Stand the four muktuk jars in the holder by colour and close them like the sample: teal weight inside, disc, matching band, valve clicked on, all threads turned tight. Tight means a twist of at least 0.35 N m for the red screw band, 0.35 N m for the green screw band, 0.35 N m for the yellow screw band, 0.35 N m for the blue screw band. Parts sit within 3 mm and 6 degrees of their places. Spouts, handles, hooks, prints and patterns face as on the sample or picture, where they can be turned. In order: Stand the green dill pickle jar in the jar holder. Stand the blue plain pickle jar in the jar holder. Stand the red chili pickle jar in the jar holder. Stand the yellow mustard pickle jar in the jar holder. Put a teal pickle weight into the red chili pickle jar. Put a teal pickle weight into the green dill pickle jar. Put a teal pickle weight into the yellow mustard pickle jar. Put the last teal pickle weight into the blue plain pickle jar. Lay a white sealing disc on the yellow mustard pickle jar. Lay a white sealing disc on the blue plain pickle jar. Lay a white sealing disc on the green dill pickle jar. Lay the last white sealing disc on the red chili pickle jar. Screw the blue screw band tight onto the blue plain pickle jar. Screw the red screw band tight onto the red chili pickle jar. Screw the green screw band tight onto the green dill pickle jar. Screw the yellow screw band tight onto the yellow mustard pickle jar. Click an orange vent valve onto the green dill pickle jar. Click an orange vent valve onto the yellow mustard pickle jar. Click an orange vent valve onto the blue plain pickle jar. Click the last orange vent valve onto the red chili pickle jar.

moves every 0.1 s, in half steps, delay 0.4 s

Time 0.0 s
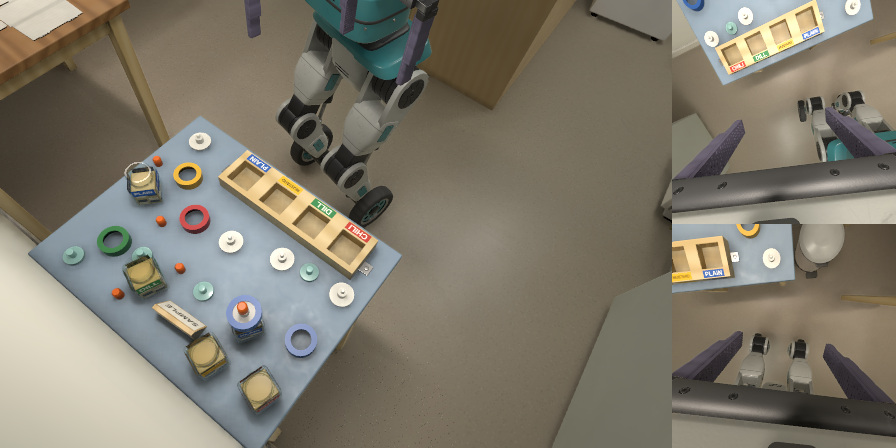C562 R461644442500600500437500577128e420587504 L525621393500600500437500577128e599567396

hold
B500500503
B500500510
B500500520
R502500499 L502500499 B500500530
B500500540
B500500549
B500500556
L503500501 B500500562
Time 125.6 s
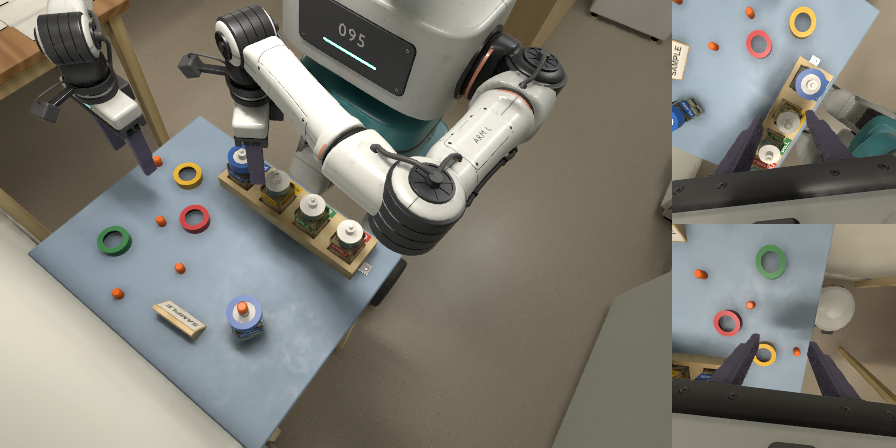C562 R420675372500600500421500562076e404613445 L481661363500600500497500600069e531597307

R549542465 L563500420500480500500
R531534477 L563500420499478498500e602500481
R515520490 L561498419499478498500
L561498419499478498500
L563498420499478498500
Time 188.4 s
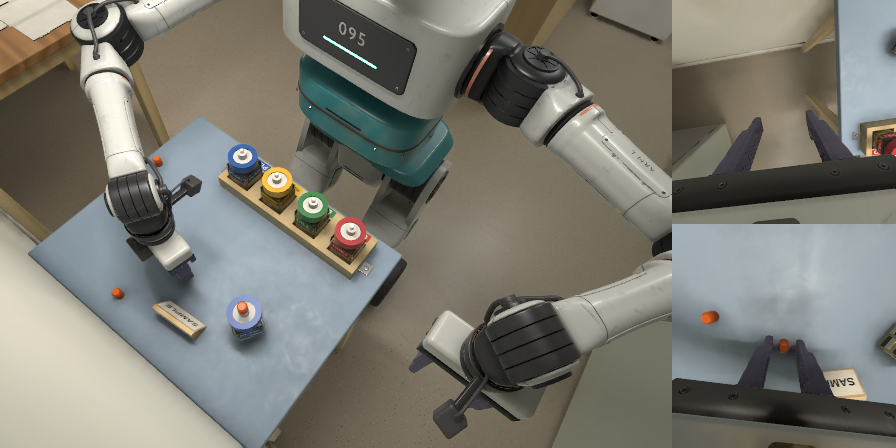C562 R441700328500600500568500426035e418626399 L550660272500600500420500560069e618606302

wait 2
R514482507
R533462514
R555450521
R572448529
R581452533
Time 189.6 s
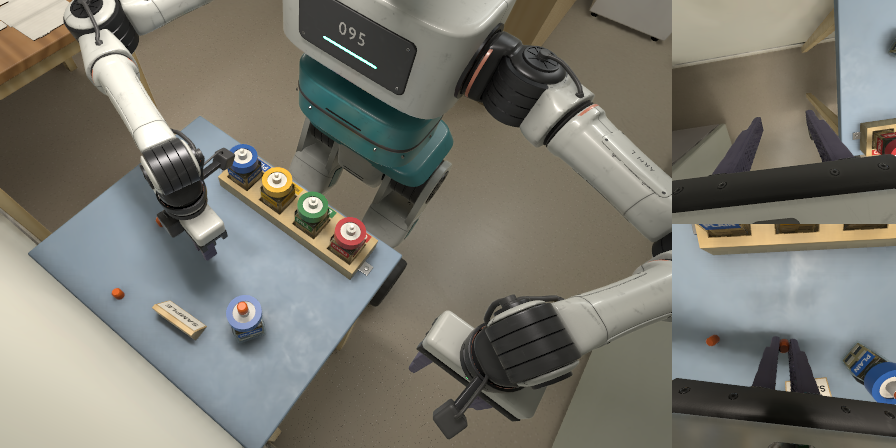C562 R457688335499600499567500426015e417622399 L550660272500600500420500560069e618606302

R582454534e530474461
R584454533e531454460
R585458535e537448459
R580468534e540462462 Le500500500
R560492525
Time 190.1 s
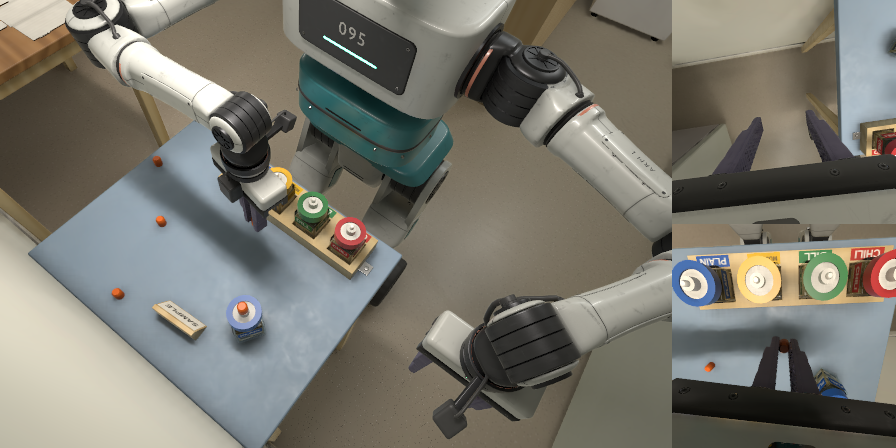C562 R480675344499600499568500426015e422618391 L550660272500600500420500560069e618606302

R538512514
R518514505
hold
hold
R498500501
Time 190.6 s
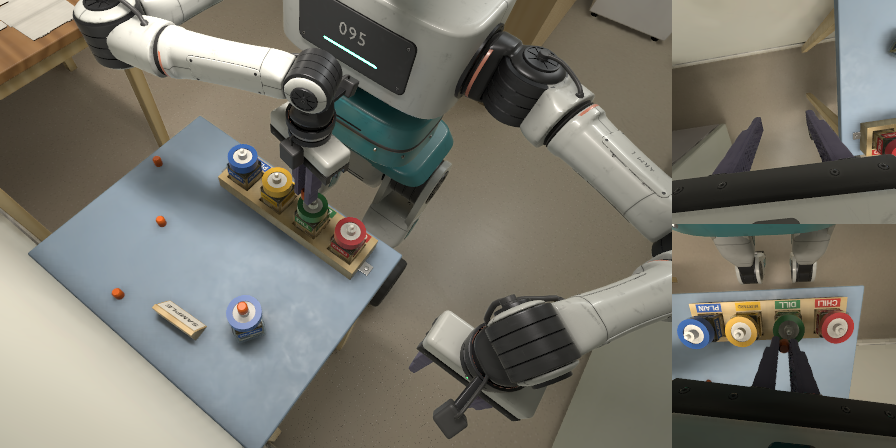C562 R501666353499600500568500426015e432608380 L550660273500600500420500560069e618606302

hold
R502504499
R502510499
R502512499
R500510500
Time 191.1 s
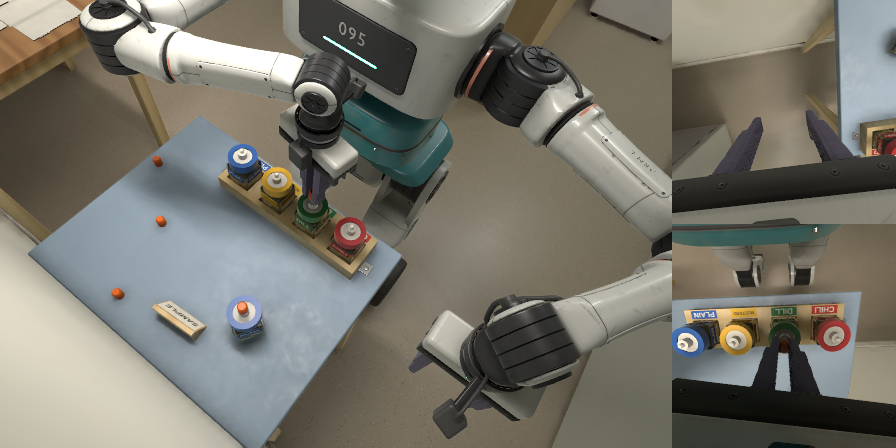C562 R503668354500600500568500426015e433609379 L550659272500600500420500560069e618606302

R500510500
R500510500
R500512500
R500516500
R500522500
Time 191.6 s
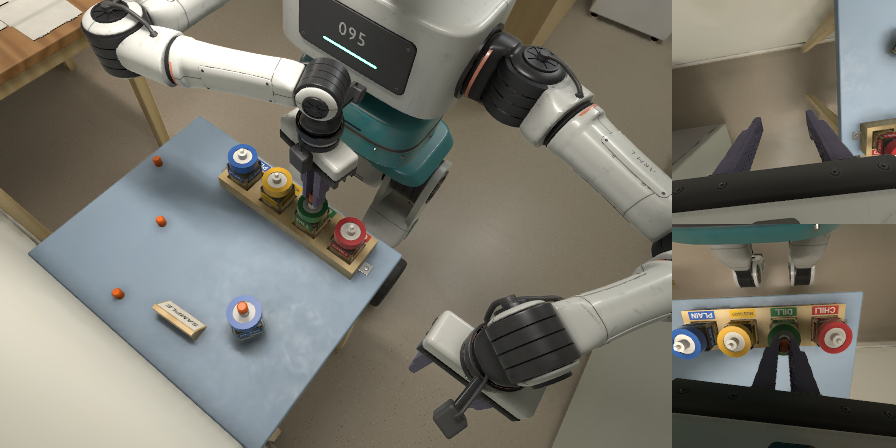C562 R503670353500600500568500426015e433610379 L550659272500600500420500560069e618606302

R500528500
R500530500
R500526500
R500514500
R500504500
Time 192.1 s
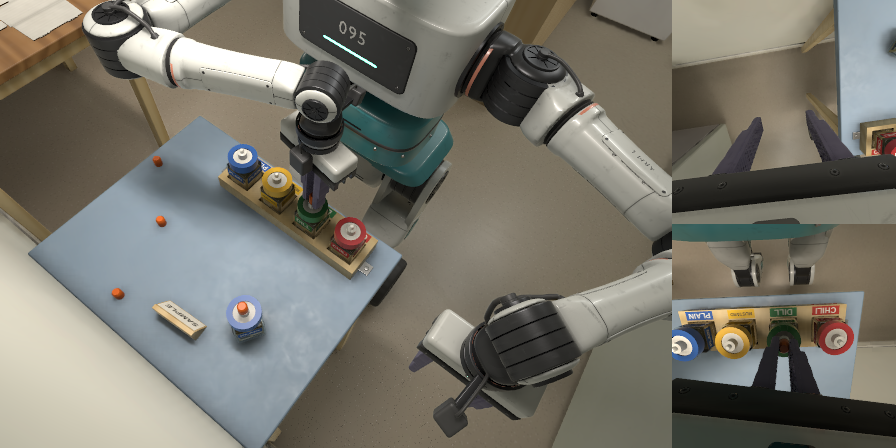C562 R504671353500600499568500426015e433611379 L550659273500600500420500560069e618606302

R500500500
hold
hold
hold
R500500500500500500519
hold
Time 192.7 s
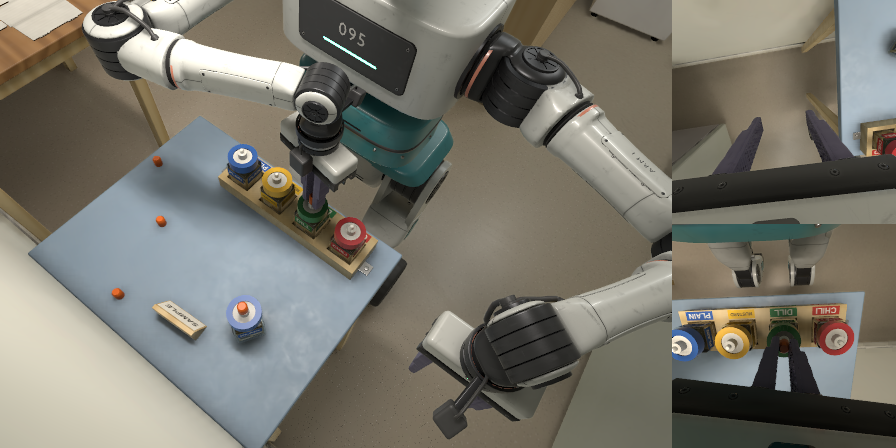C562 R504671353500600500568500426015e434611379 L550660272500600500420500560069e618606302

hold
hold
hold
hold
hold
hold
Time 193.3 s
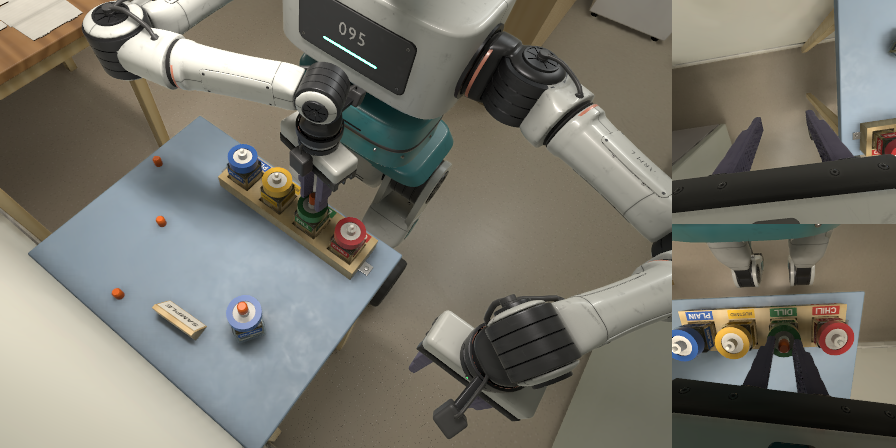C562 R504671353500600500568500426034e434611379 L550659272500600500420500560069e618606302

R496476501
R488454500
R464446500
R437454499e457462540
R418482499e442470557
R409508500e439492567
R405522501 Le500496500
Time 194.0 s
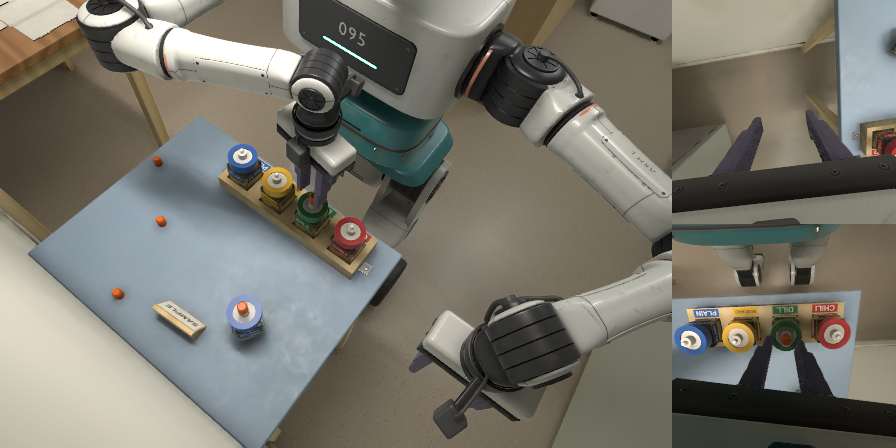C562 R501665353500600500568500426034e433608380 L550659272500600500420500560069e618606302

R405526501
R406528499
R406530499
R406528499
R406526499
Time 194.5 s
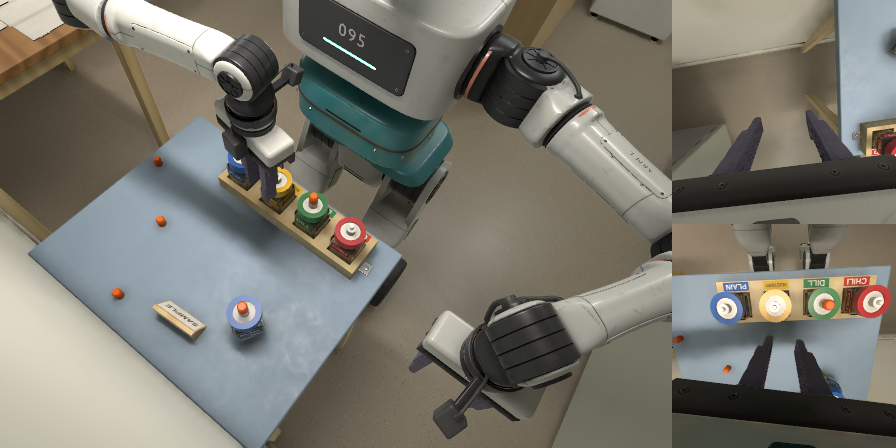C562 R478663353500600500568500426034e418604395 L550659272500600500420500560069e618606302

R406526499
R406528499
R408536498
R416544500
R432558499
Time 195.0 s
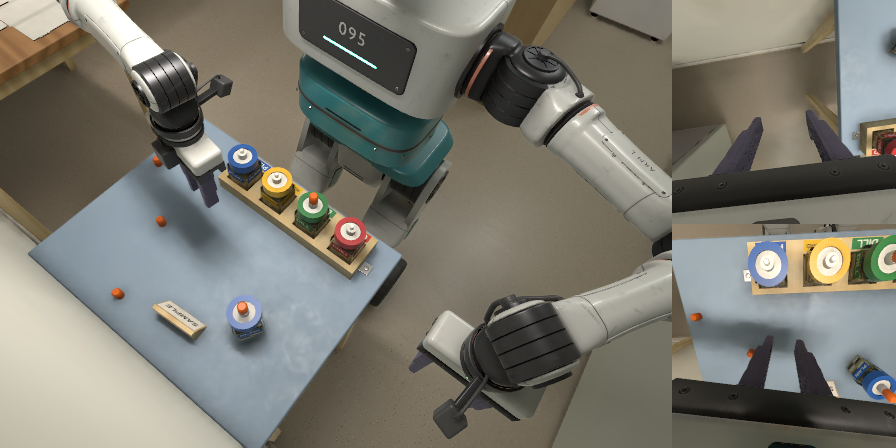C562 R449672353500600500568500426034e407610416 L550659273500600500420500560069e618606302

R452570500e499538517
R473564499
R489548498
R497526499
hold
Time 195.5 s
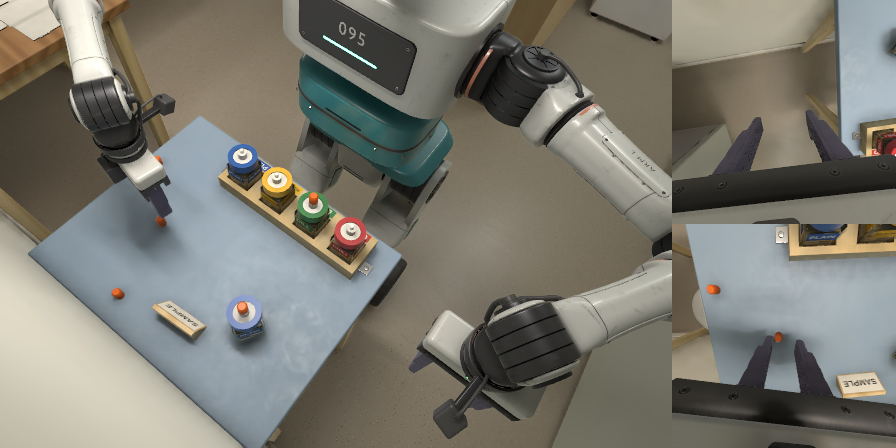C562 R430684353500600500568500426034e405614424 L550659273500600500420500560069e618606302

hold
hold
R501516502
R503532501
R503534501
R500528500
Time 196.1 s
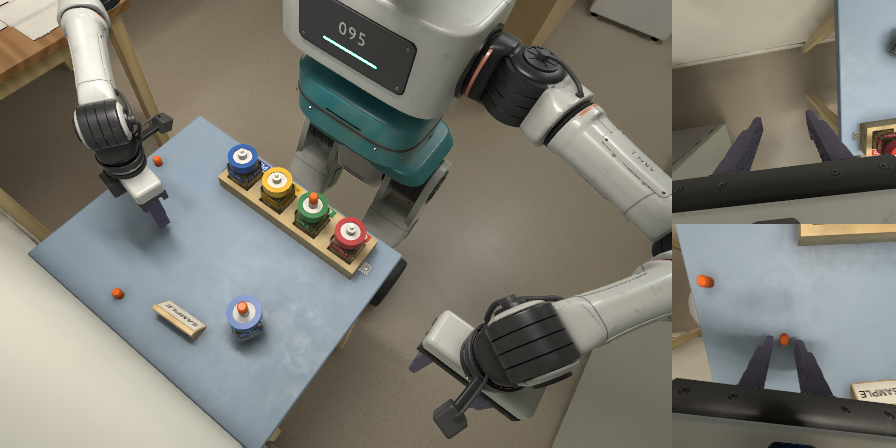C562 R427693353500600500568500426034e406620425 L550659272500600500420500560069e618606302

R500516500
hold
R500500500
R500500500500500500466
hold
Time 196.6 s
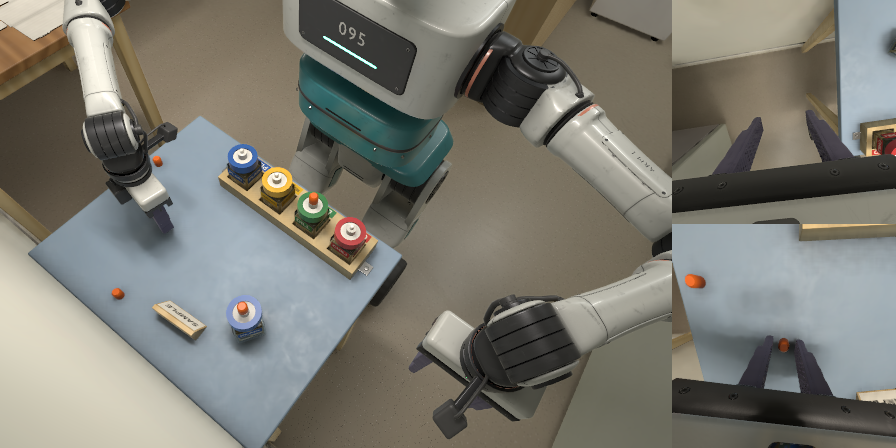C562 R427700353500600500568500426034e406623425 L550660272500600500420500560069e618606302

hold
hold
hold
hold
hold
hold
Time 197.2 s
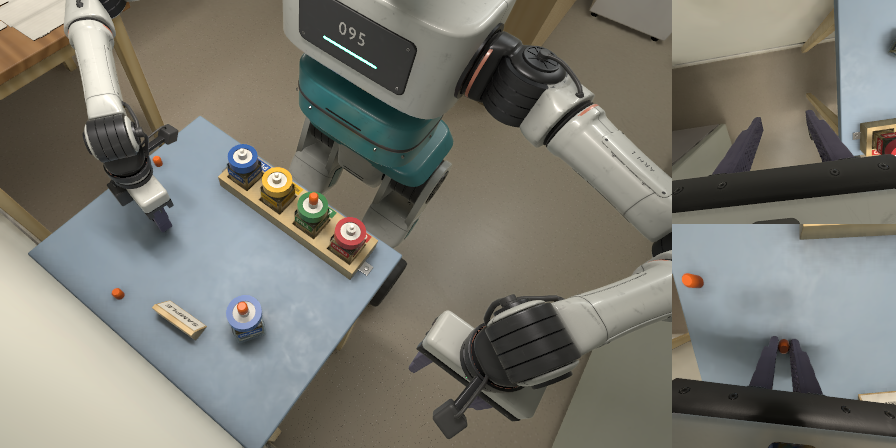C562 R427700353500600500568500426016e406623425 L550660272500600500420500560069e618606302

R517480503
R537458509
R560444515
R580444519
R589444518
R593446521
R591446522
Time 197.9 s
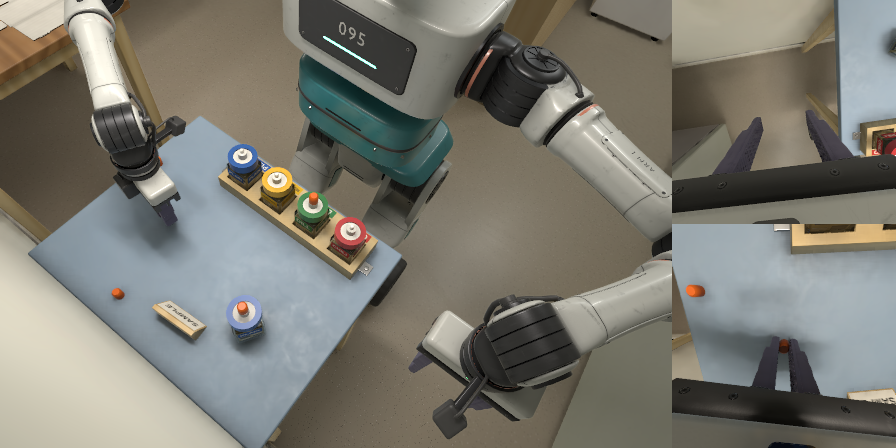C562 R433694355499600499567500426016e406622425 L550659272500600500420500560069e618606302

R591446522
R591446522e519474445
R591448522e524468439
R591452519
R587458519
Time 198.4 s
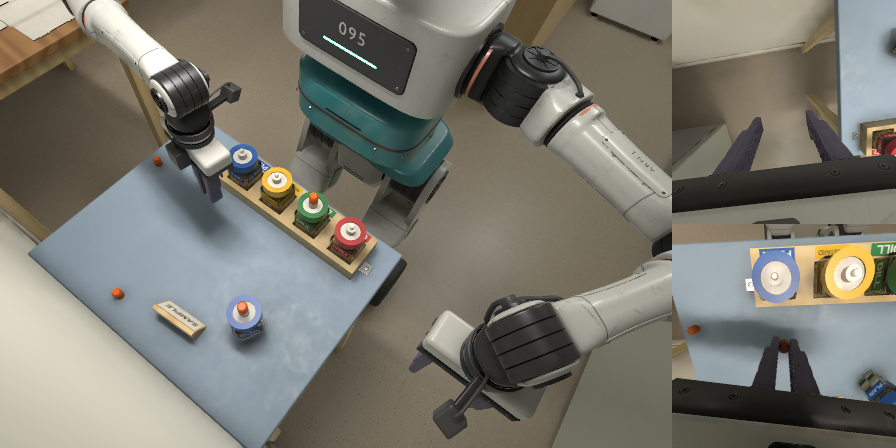C562 R457679360499600499567500426016e407617417 L550659273500600500420500560069e618606302

R568484515
R544510509
R522512505
hold
R500502500
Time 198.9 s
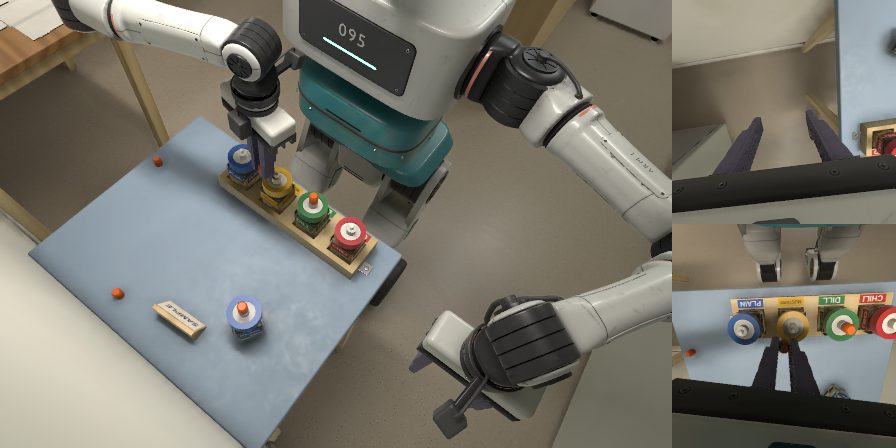C562 R482666366499600500568500426016e415609400 L550659272500600500420500560069e618606302

hold
hold
R499504498
R499508498
R499510498
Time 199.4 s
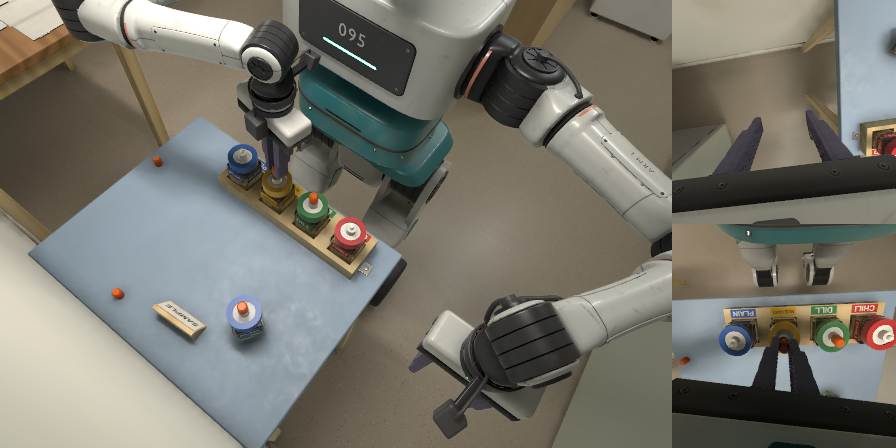C562 R486668367500600500568500426016e418610396 L550659273500600500420500560069e618606302

R500510500
R500510500
R500510500
R500512500
R500516500
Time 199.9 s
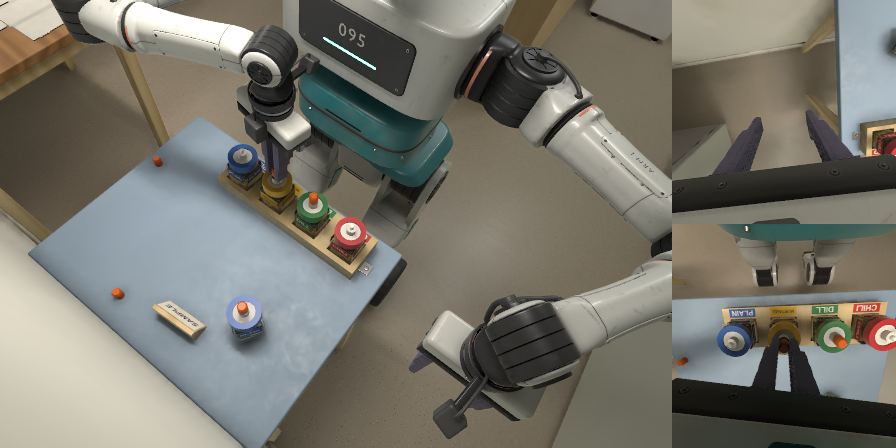C562 R486670366500600500568500426016e418611396 L550660272500600500420500560069e618606302

R500522500
R500528500
hold
hold
R500514500
